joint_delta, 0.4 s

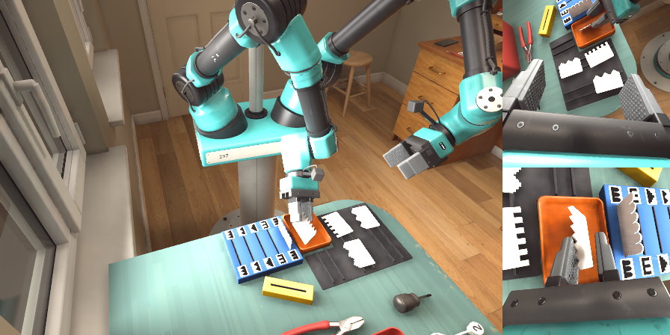R joints -33 56 125 58 -60 130, 513 -21 40, 79 -17 -59, 9 -92 38, 24. L joints 5 29 104 42 58 26, 542 194 200, 0 -82 -58, -85 31 -43, 94. Camera 1018 -279 676, -74 18 -64, 24 97 -1

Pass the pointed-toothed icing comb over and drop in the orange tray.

R480492505521502497522
